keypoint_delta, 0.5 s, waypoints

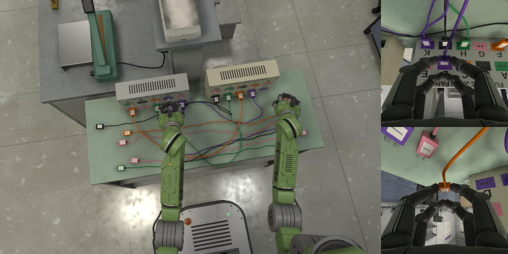R 412 1090 403, 27 68 68, -93 0 37, 17, tips 18 -16 146, 18 17 146, -18 6 146, -18 -4 146. L -82 1040 351, -11 69 72, -99 0 -16, 18, tips 19 16 147, 18 -18 147, -18 -6 146, -18 4 146. Base. Camera 2014, 0 97 25, 100 0 0

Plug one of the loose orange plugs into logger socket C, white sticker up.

R434440492442499523467499501t500524488i500466482m500469479r500533478 L500500500514500502484500497t500488496i500517494m500516493r500484492
